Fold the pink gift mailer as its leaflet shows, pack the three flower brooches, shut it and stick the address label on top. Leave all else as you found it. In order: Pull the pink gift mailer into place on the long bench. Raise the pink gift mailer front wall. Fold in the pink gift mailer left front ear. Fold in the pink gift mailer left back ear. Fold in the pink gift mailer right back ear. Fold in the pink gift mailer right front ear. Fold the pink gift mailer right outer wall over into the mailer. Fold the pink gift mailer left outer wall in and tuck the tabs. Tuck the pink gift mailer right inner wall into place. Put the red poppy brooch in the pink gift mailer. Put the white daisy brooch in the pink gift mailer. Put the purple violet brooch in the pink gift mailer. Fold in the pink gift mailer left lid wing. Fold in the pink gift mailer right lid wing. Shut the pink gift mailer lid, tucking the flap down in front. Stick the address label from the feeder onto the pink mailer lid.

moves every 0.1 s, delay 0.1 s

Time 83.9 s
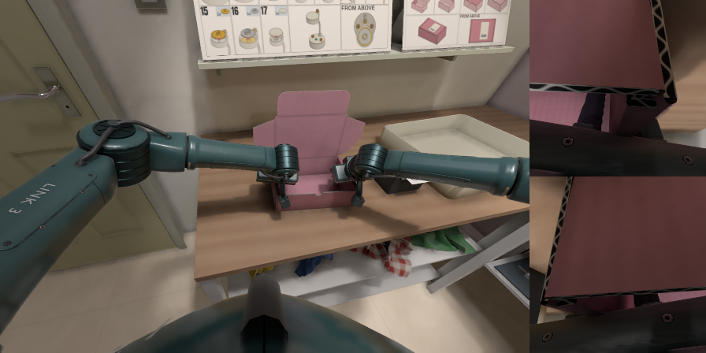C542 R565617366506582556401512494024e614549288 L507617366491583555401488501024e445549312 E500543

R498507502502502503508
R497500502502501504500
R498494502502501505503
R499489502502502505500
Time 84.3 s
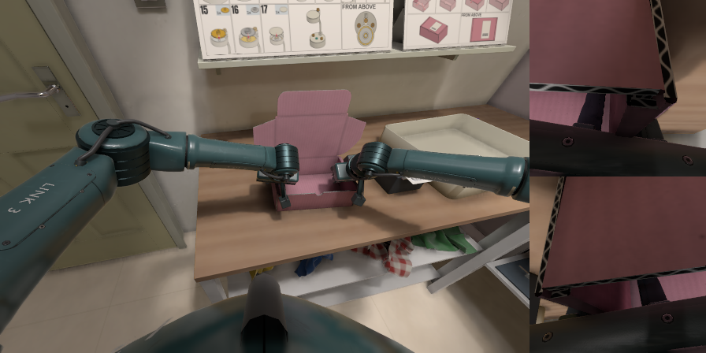C543 R563616366502583556400506494035e615549286 L507617365491583555401488501024e445548311 E500543

R500487502501501505500
hold
R501499502
hold
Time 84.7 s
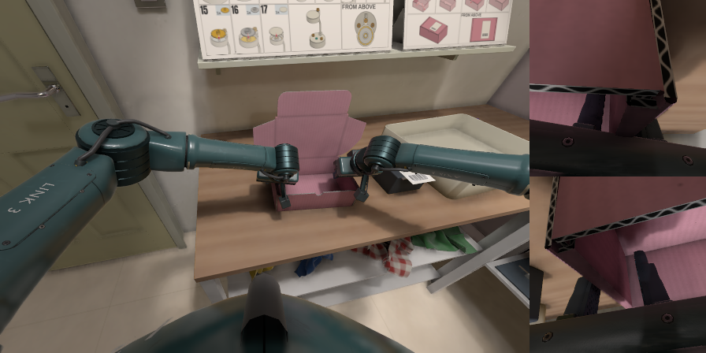C543 R563612366498582557400501495035e617548284 L507617365491583555401488501024e445549311 E500543

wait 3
R501504502
R501504503
hold
hold
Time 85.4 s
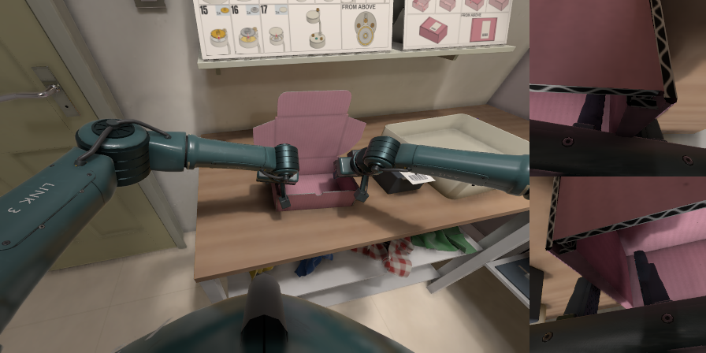C543 R564612366498582557400501495035e617548284 L507617365491583555401488501024e445549311 E500543

R500491494496500500500
R501479487491500500500 L500516500
R502469481485500499500 L501511500504499498500
R504466476480501499505e499475500 L502505500503499495500
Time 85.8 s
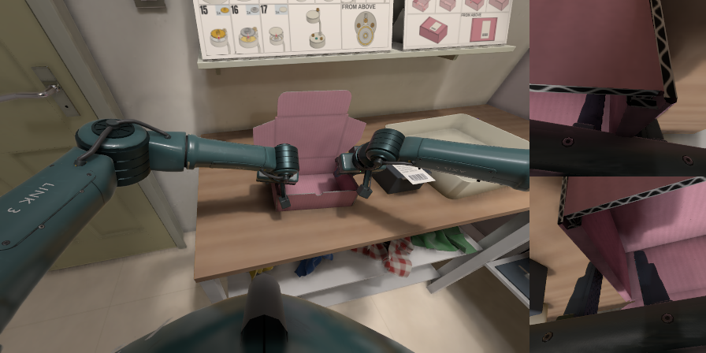C543 R564607363498585552400501495035e618545284 L507617365491583555401488501024e445548311 E500543

R513468469480504500500 L502500500503499494500
R525474464484508500511 L502495501504499494495
R537481462490511501500 L501495501504499496500
R542486461494513501507
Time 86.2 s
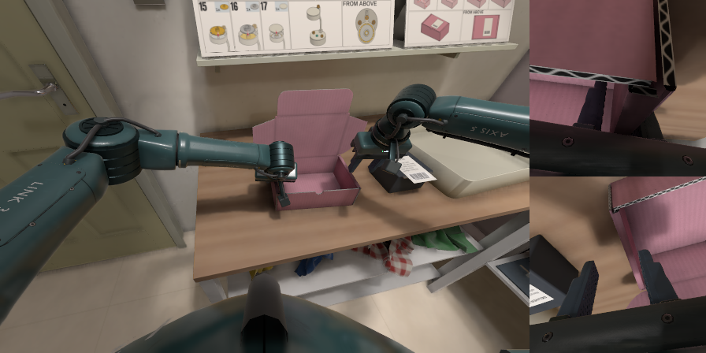C543 R569592350501596528400501501048e620536279 L508615364498583556400497500023e441548310 E500543

R544490459496515500500 L501500500501500500495
R542493457497518500506 L502500500
R538495454498522500500 L510500500500500500496
R535498451498525500505 L518500501
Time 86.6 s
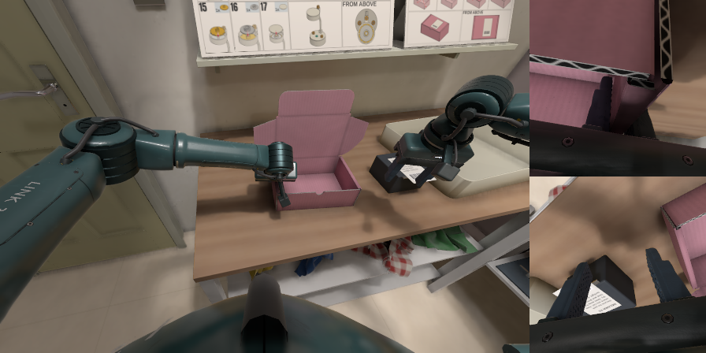C543 R587587332506597522403500523061e631537261 L508614364499582557400498500014e441548310 E500543

R533500448499528500500 L523501501500500500497
R532501447499529500506 L525501501
R531501447499530500500 L526501500500501500500
R530501447499530500504 L525500500
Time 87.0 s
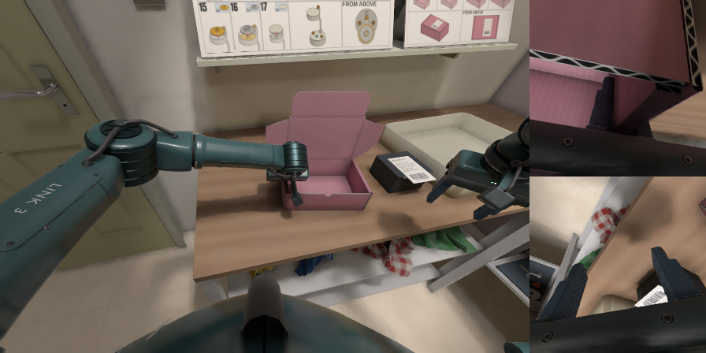C543 R602586310513598517419500559072e636542239 L517614365499582557400499500009e450549310 E500543

R528501450500528499500 L522500500
R525501455500525499500e492515454 L519500500500500500519
R519501465499520500500e492514466 L511500501
R512501476499514500500
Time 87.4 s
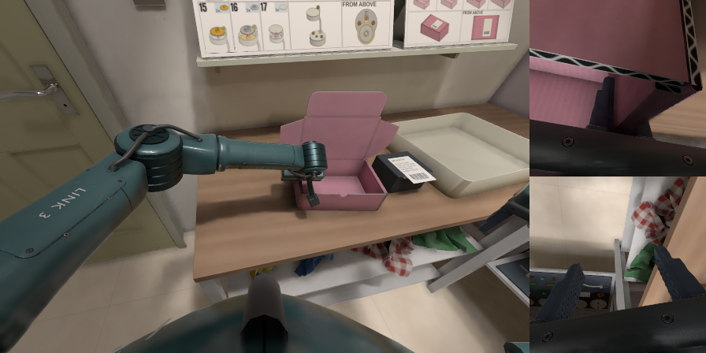C543 R614587289518598510450500586076e634548216 L527614365499582557400499500011e459550309 E500543

R507501487
R503501496500502500503 L499499499
L500490494497501500500
L500478489493500500500
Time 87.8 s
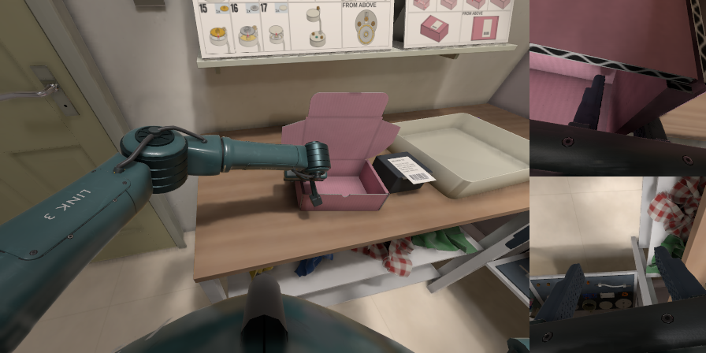C543 R617587282519598508461501592076e632551210 L528614365499582557400499500028e460550309 E500543

R499500500 L499469484489500501500
L498466479484500501500
L490467474481500500500
L481472470480499500503
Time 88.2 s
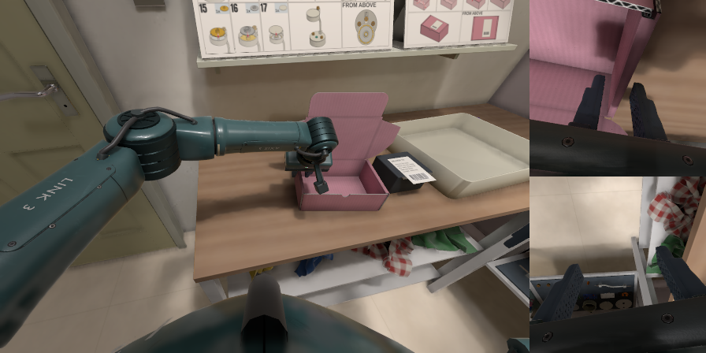C543 R617587282519598507461501592079e632551210 L527602358499590543400498501028e458543309 E500543

L468484468485499501500
L457495468490500501500
L451499468493500500500
L450500468493499500500
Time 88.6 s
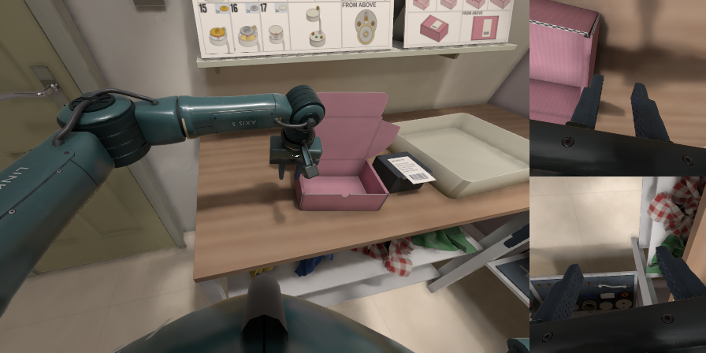C543 R617587282519598507461501592079e632551210 L515594344499598522400498501031e444539311 E500543

L451500468493499500500
L451500468493499501503
L451500468493499501500
L452500468493499500504
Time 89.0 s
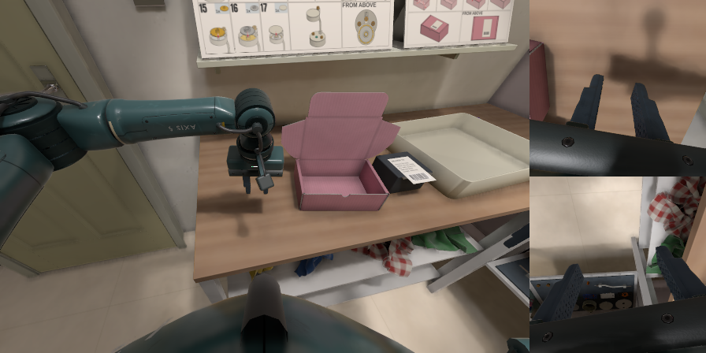C543 R617587282519598507461501592079e632551210 L494593331499599513400499501031e421539307 E500543

L453501469493500500500
L456501471493500501500
L465500477495499501500
L475500483496499500500
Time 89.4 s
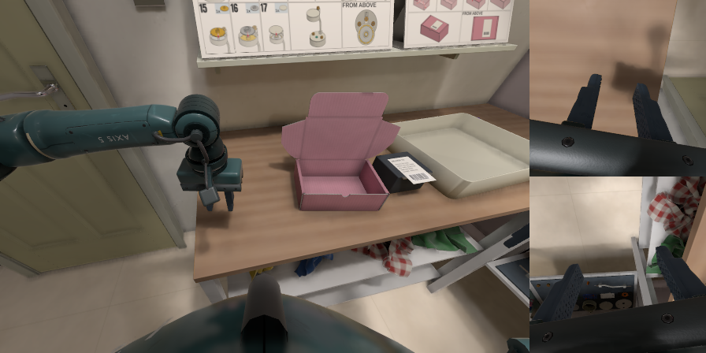C543 R617587282519598507461501592079e632551210 L474593317499600503400499501035e402540298 E500543

L487501491
L496501497499500501500
hold
hold
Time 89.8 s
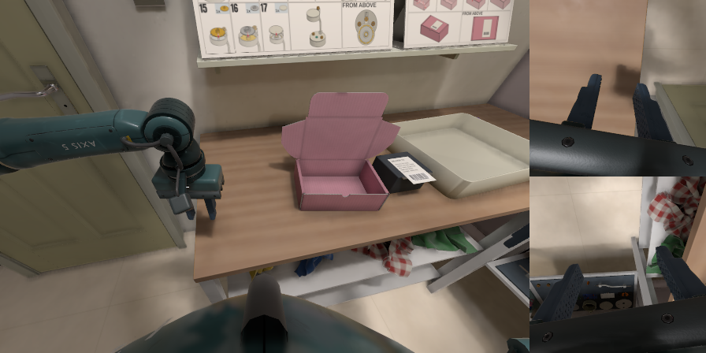C543 R617587282519598507461501592079e632551210 L467593313499600500400499500035e396541294 E500543

hold
hold
R500499500
R500498499
hold
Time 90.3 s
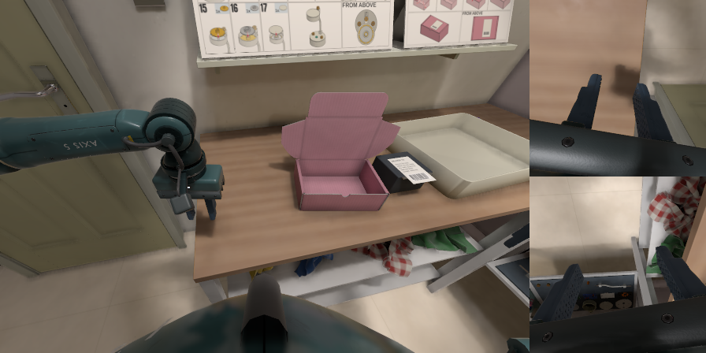C543 R617587282519598507461501592079e632551210 L467593313498600500400498500035e396541294 E500543

hold
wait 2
B499498502
B498495504
B497493506
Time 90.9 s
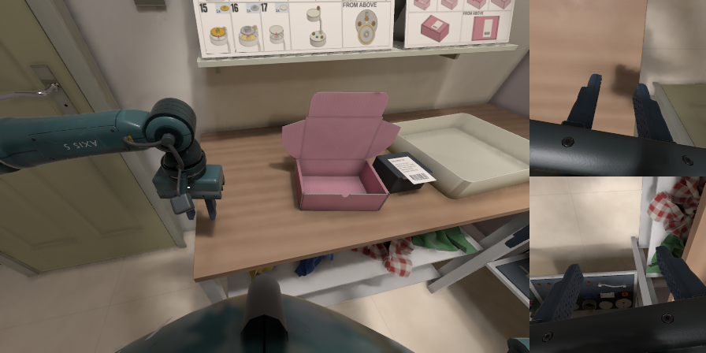C543 R617586282519598507461501592079e632551210 L467593313498600500400498500035e396541294 E500543

B496491508
B496489510
B495487511
R500500500 B494485512
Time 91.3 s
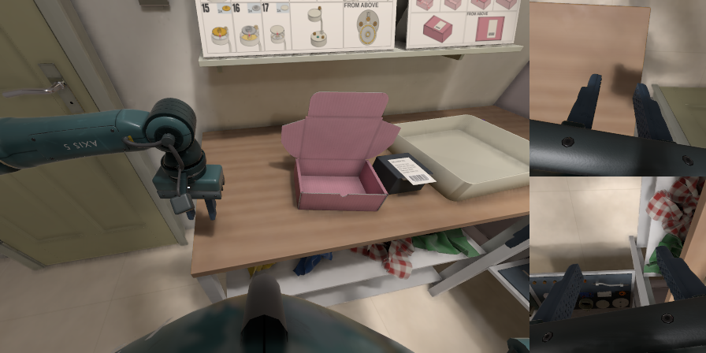C543 R617587282519598507461501592079e632551209 L467593313498600500400498500035e395541295 E500543

B493483514
B492481516
B492479518
B491477520
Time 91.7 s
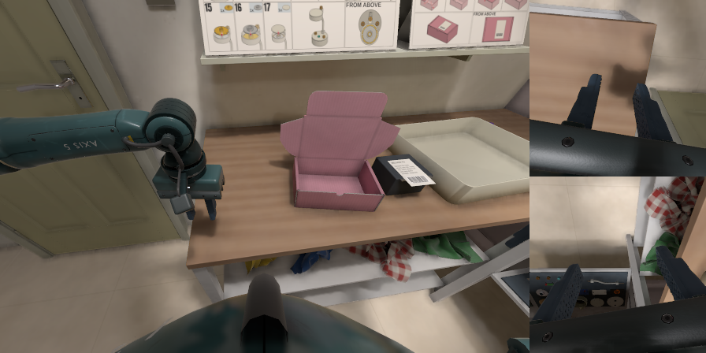C543 R617586282519598507461501592079e631551209 L467593313498600500400498500035e395541295 E500543

B491475521
B490474522
B489472524
B489471525
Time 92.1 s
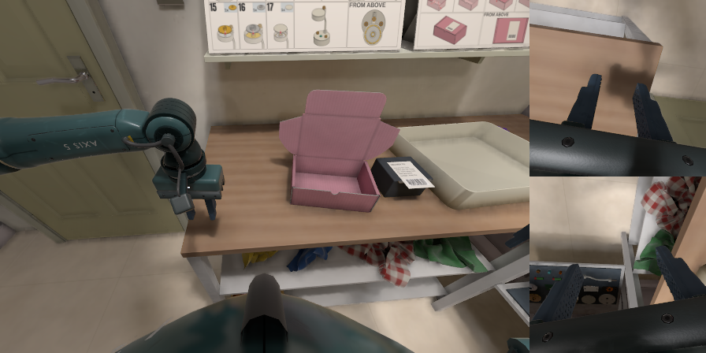C543 R617586282519598507461501592079e631551209 L467593313498600500400498500035e395541295 E500543

B488469526
L500500500 B488468528
B487466529
B487465530
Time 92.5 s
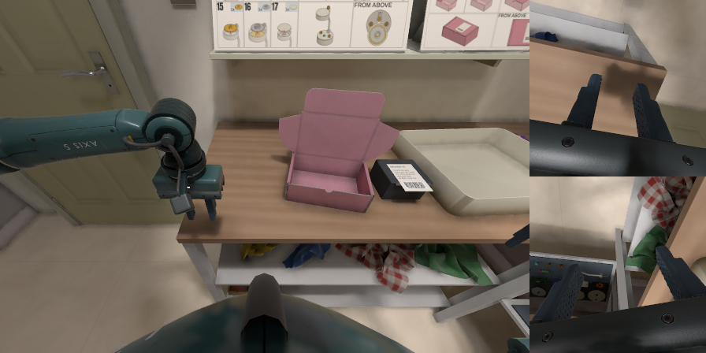C543 R617586282519598507461501592079e630551209 L467593313498600500400498500035e395541296 E500543

B486464530
B486463531
B486462532
B486462533
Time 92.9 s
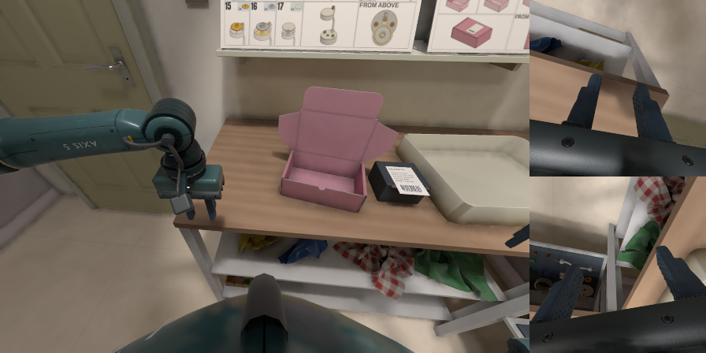C543 R617586282519598507461501592079e630551209 L467593313498600500400498500035e395541296 E500543

B485461533
B485460534
B485460534
B485460534
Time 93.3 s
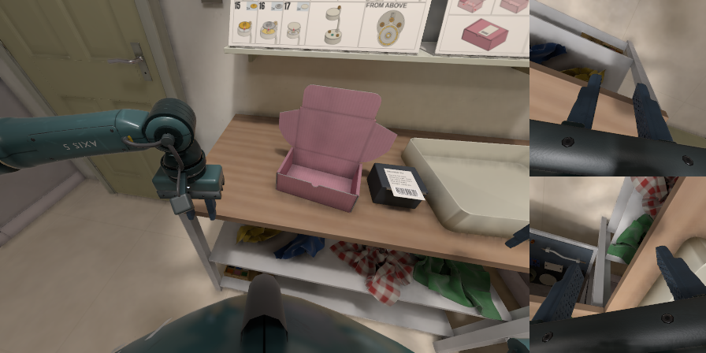C543 R617586282519598507461501592079e630551209 L467593313498600500400498500035e394541296 E500543

B485459535
B485459535
B485459535
B485459534
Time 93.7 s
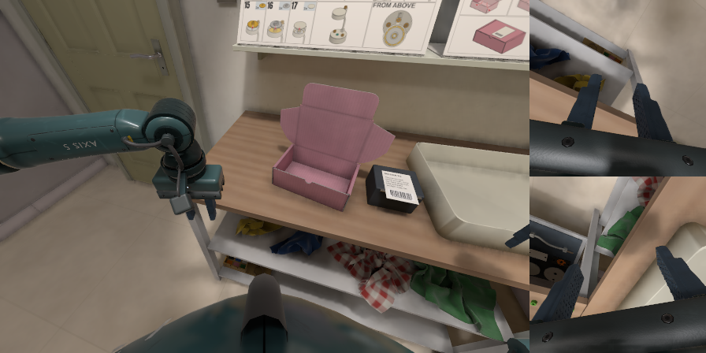C543 R617587282519598507461501592079e630551209 L467593313498600500400498500035e394541296 E500543

B485460534
B485460534
B485460534
B485461533
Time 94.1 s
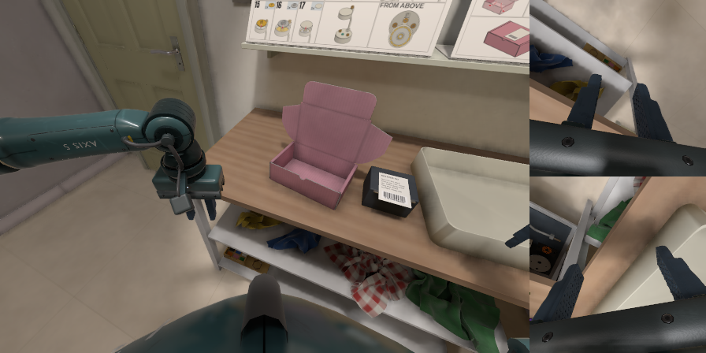C543 R617586282519598507461501592079e630551209 L467593313498600500400498500035e395541296 E500543

B485462532
B486463532
B486464531
B487464530
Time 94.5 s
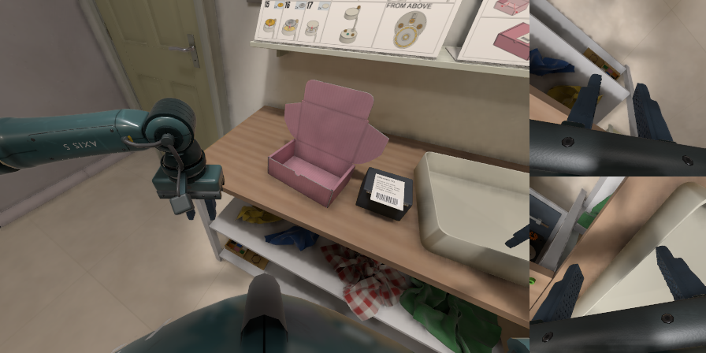C543 R617586282519598507461501592079e630551209 L467593313498600500400498500035e395541296 E500543

B487465529
B488467528
B488469527
B488470526
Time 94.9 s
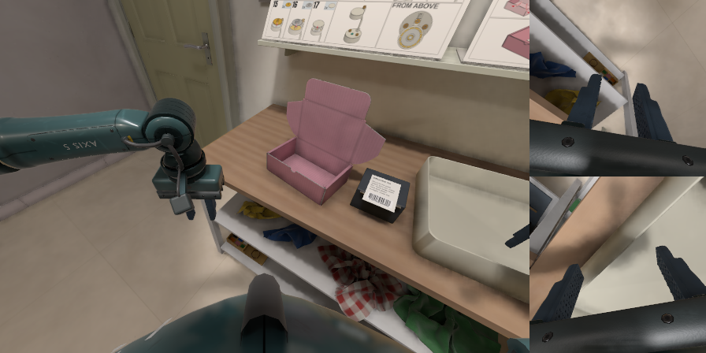C543 R617587282519598507461501592079e630551209 L467593313498600500400498500035e395541296 E500543

B489471525
B490473523
B490475522
B490476520
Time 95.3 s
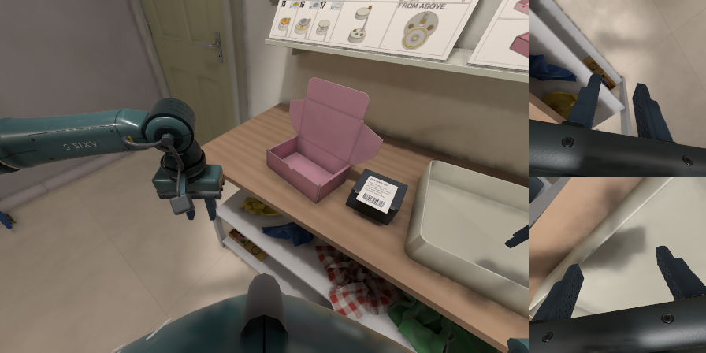C543 R617587282519598507461501592079e631551209 L467593313498600500400498500035e395541295 E500543

B491478519
B492480517
B493482516
B494484514
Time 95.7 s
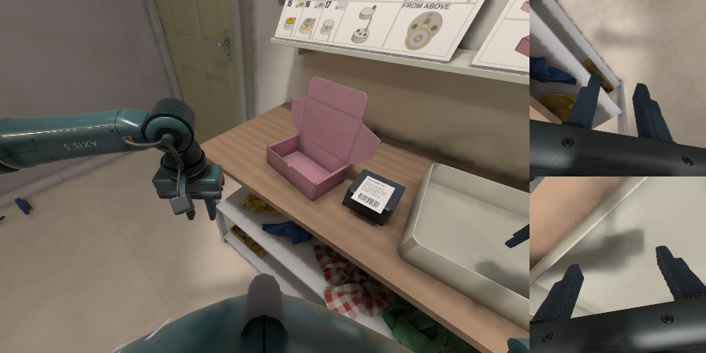C543 R617586282519598507461501592079e631551209 L467593313498600500400498500035e395541295 E500543

B495486512
B495487510
B496489508
B497492507
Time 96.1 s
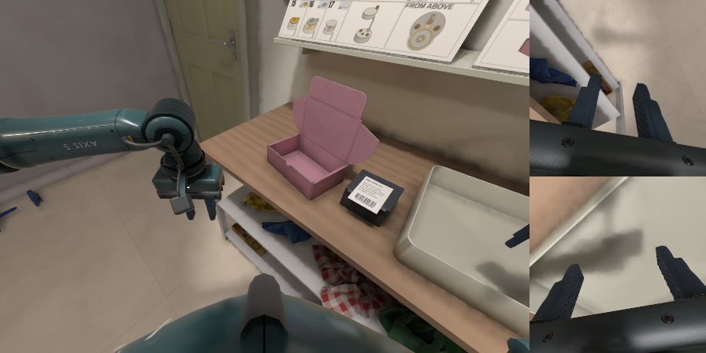C543 R617586282519598507461501592079e632551210 L467593313498600500400498500035e395541294 E500543

B498495505
B498497503
hold
hold
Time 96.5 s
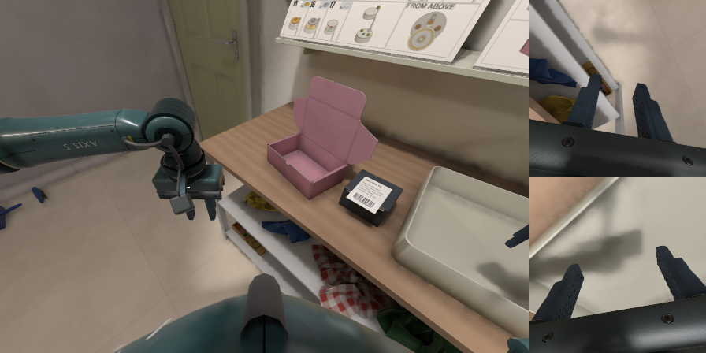C543 R617586282519598507461501592079e632551210 L467593313498600500400498500035e396541294 E500543

B501499500
hold
hold
B501499500
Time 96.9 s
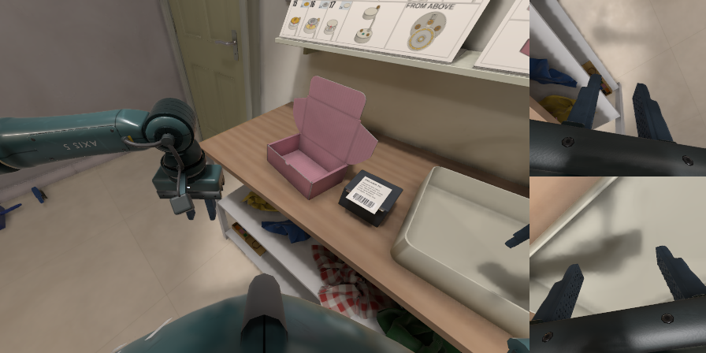C543 R617587282519598507461501592079e632551210 L467593313498600500400498500035e396541294 E500543

B502498500
hold
B502498500
B502498500
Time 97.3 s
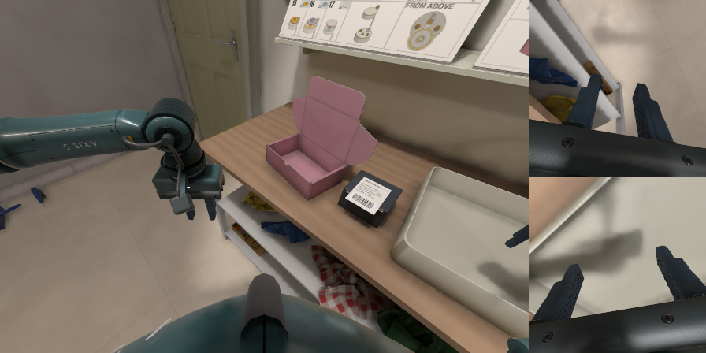C543 R617587282519598507461501592079e632551210 L467593313498600500400498500035e396541294 E500543

B502498500
B502497500
B503497500
B503497500
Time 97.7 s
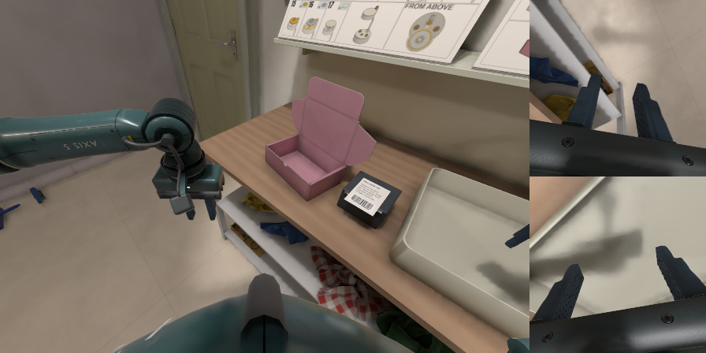C543 R617586282519598507461501592079e632551210 L467593313498600500400498500035e396541294 E500543

B503497500
B503497500
B504497500
B504496500
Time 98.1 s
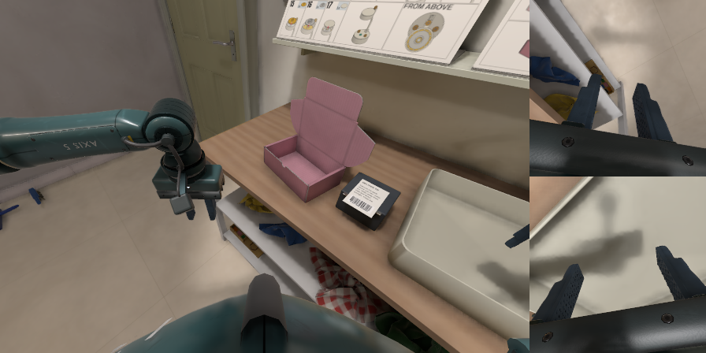C543 R617586282519598507461501592079e632551210 L467593313498600500400498500035e396541294 E500543

B504496500
B504496500
B504497500
B503497500
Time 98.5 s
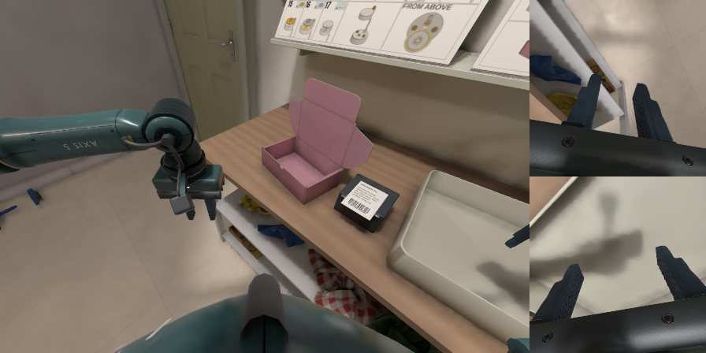C543 R617586282519598507461501592079e632551210 L467593313498600500400498500035e396541294 E500543

B503496500
B504496500
B504496500
B504496500
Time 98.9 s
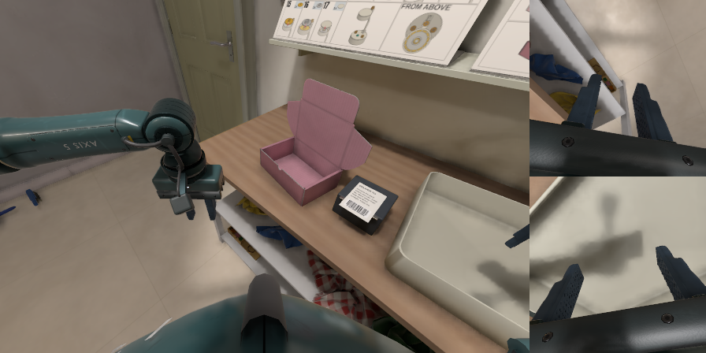C543 R617587282519598507461501592079e632551210 L467593313498600500400498500035e395541294 E500543

B504496500
B504497500
B504497500
B503496500
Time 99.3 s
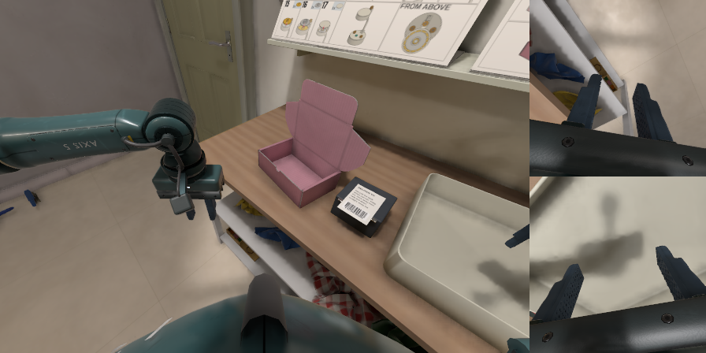C543 R617587282519598507461501592079e632551209 L467593313498600500400498500035e396541294 E500543

B503496500
B503497500
B503497500
B503497500
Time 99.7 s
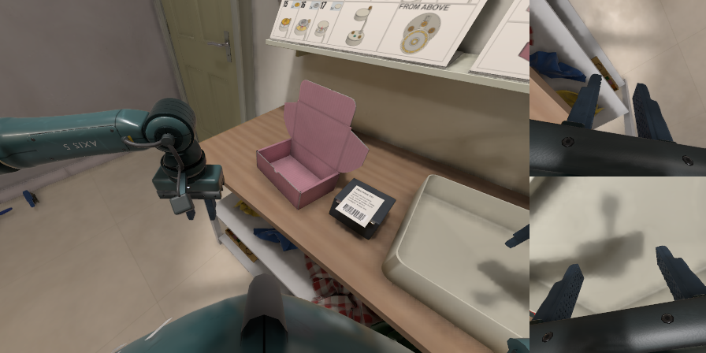C543 R617586282519598507461501592079e632551210 L467593313498600500400498500035e396541294 E500543

B503497500
B503498500
B502498500
B502498500
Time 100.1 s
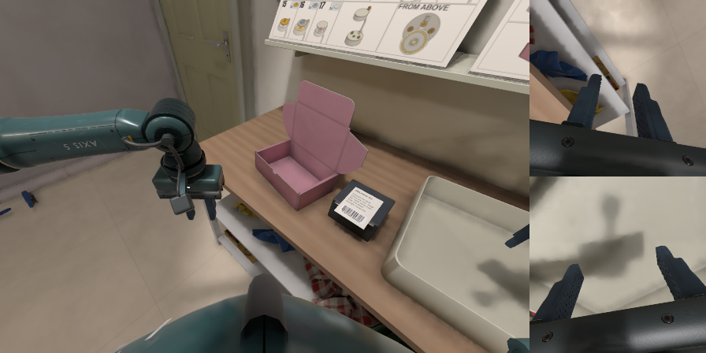C543 R617586282519598507461501592079e632551210 L467593313498600500400498500035e396541294 E500543

hold
B501499500
B501498500
hold
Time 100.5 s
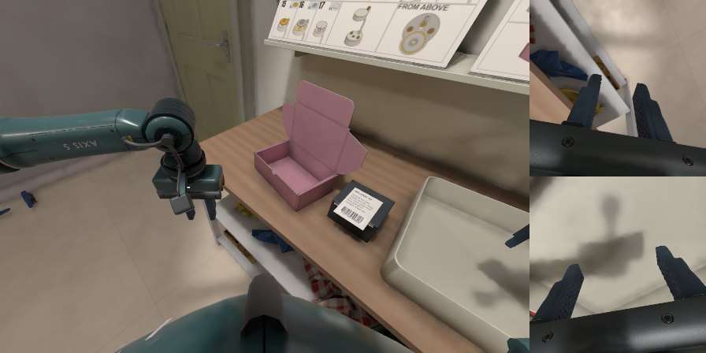C543 R617586282519598507461501592079e632551210 L467593313498600500400498500035e396541294 E500543

B501499500
hold
hold
hold
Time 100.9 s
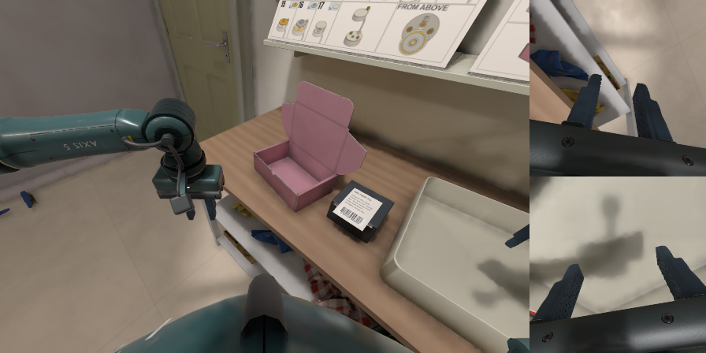C543 R617586282519598507461501592079e632551210 L467593313498600500400498500035e396541294 E500543

R511501493500501500500e496497488
R523503486500502500500e492492473
R535504478500504500500e487493465
R543503473500505500500
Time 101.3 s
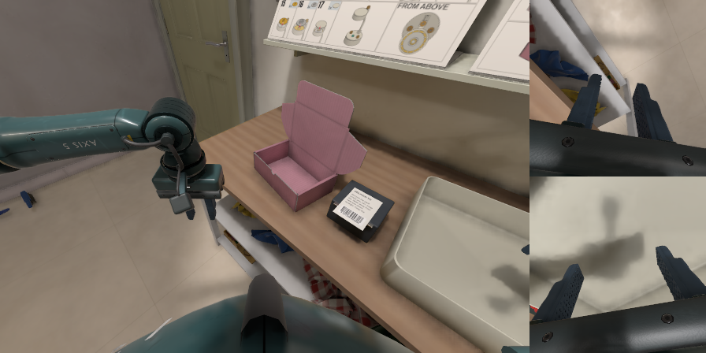C543 R623587278519598507463501593079e630548204 L467592313498600500400498500035e396540294 E500543

R549504469500505500500
R552506467500505500500e482503471
R553506467500505499500e484504476
R553506467500505499500e487504482
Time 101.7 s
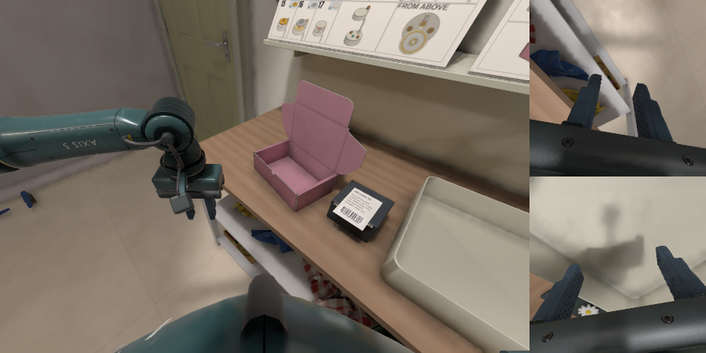C543 R645589265519598506470500596079e623549190 L467593313498600500400498500035e396541294 E500543

R550506469500505500500e491503488
R547508471500504500500e495502494
R542510474e496502495
R538511476500502499500e499501499
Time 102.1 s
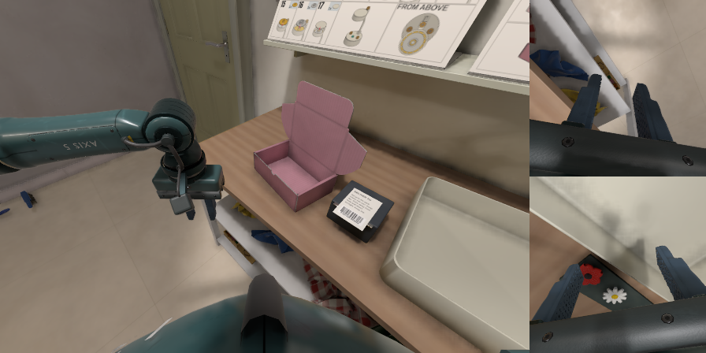C543 R667593251520598505476500597079e619550184 L467593313498600500400498500035e396541294 E500543

R535512479e500501500
R533513481e502503503
R527511484
R520508488
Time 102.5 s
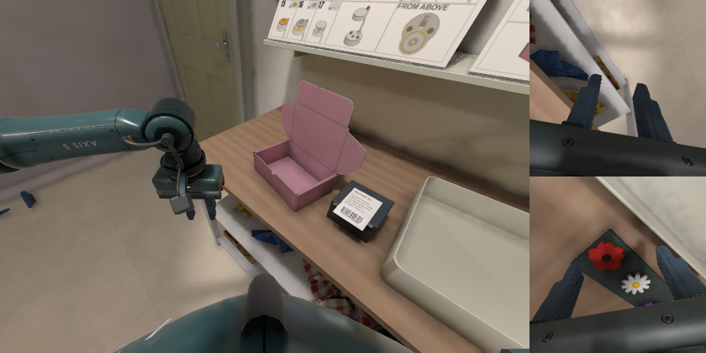C543 R682598242520598505478500597079e619551185 L467593313498600500400498500035e396541294 E500543

R511505493
hold
hold
hold
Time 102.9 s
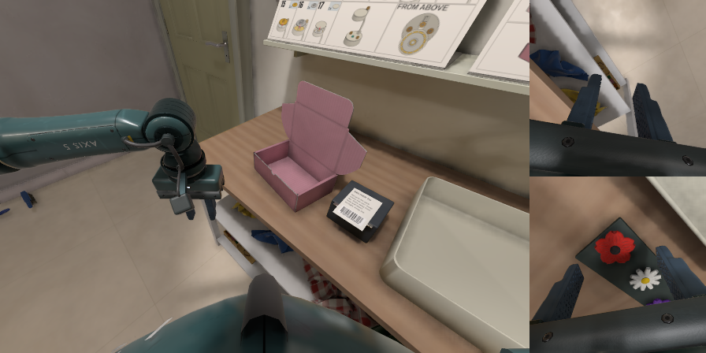C543 R686600239520598505478500597079e620551186 L467593313498600500400498500035e396541294 E500543

R505508500
R511518499
R514523499
R513523499500500500497e504509508
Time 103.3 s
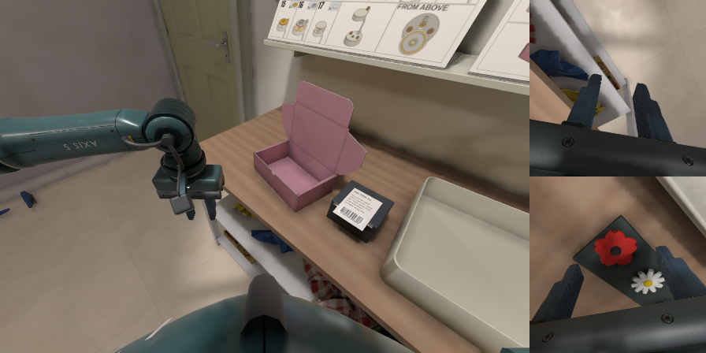C543 R689605239520598504478500597079e620552187 L467593313498600500400498500035e396541294 E500543

R509521499
R504518500500500500497
R501515499
R500513500
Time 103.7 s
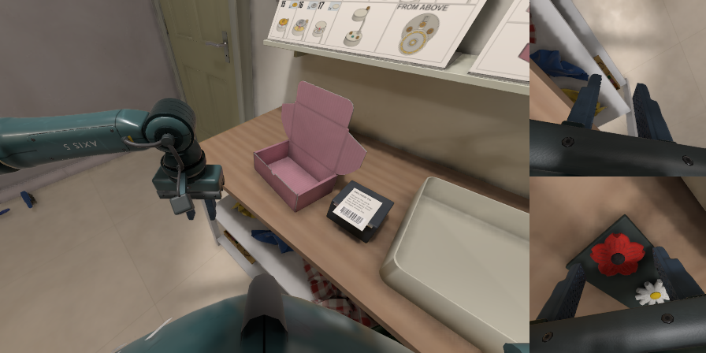C543 R692614239520598504478500597073e622555190 L467593313498600500400498500035e396541294 E500543

R500508500
hold
hold
R500500500500500500497
hold
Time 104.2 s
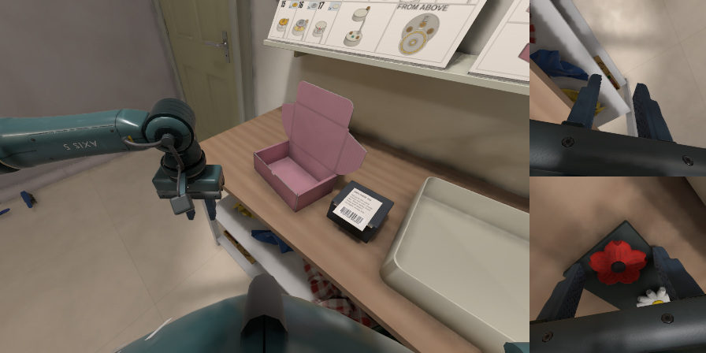C543 R692616239520598504478500597073e622555190 L467593313498600500400498500035e396541294 E500543

R500500500500500500497
hold
R500500500500500500497
hold
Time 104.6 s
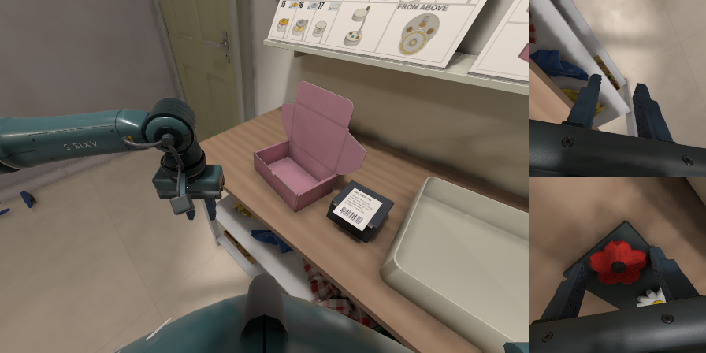C543 R692616239520598504478500597067e622555190 L467593313498600500400498500035e396541294 E500543

R500500500500500500497
hold
R500500500500500500497
hold
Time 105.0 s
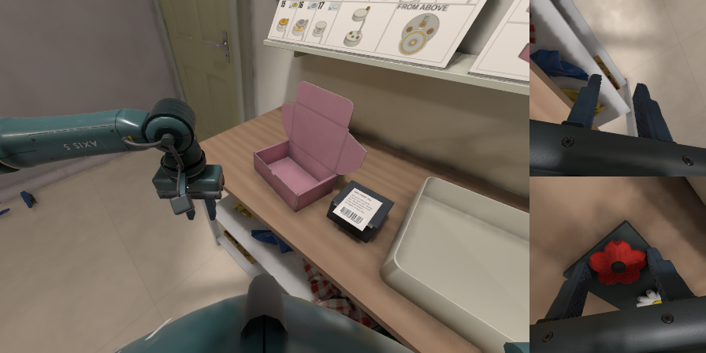C543 R692616239520598504478500597061e622555190 L467593313498600500400498500035e396541294 E500543

R500500500500500500497
hold
R500500500500500500497
hold
R500500500500500500497
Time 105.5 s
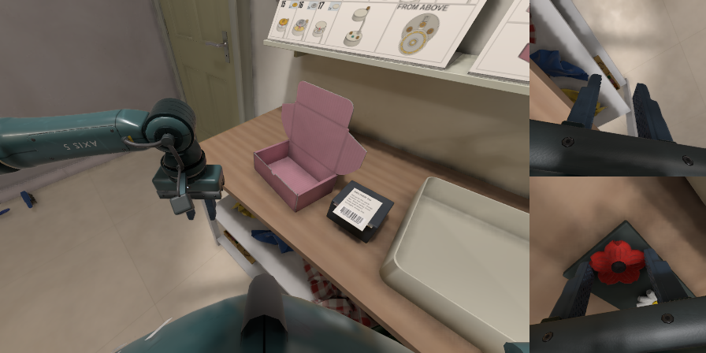C543 R692616239520598504478500597054e622555190 L467593313498600500400498500035e396541294 E500543

R500500500500500500497
R500500500500500500497
R500500500500500500497
hold
R500500500500500500497
hold
R500498500500500500497
R498487500
